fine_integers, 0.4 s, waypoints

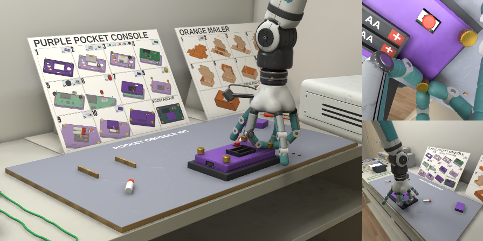R 387 103 46, 0 0 -100, -2 -100 0, 13, tips 0 -14 132, 100 -33 139, 9 12 132, -8 12 132, -100 -32 139. Base. Camera -617 859 424, 86 -45 -25, -46 -89 2
38689,10286,4609,31407,-335,-42,1318,0,-1433,13230,10022,-3268,13905,859,1211,13244,-844,1190,13232,-9982,-3204,13949,0,0,0

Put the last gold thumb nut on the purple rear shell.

38693,10307,4563,31407,-336,-44,2098,0,-1740,13237,10033,-3252,13906,1050,1439,13242,-1061,1495,13232,-9976,-3191,13957,-11,13,0
